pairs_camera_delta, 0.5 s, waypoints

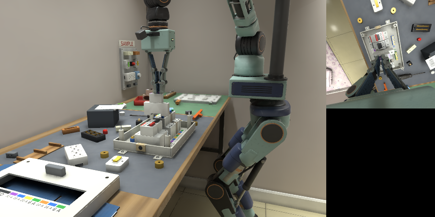R -13 -69 807, 2 97 23, -93 -7 36, 7. Base. Camera 1093, -2 -97 -23

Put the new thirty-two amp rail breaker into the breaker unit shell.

position x=+2 y=+46 z=+14 grip=-7
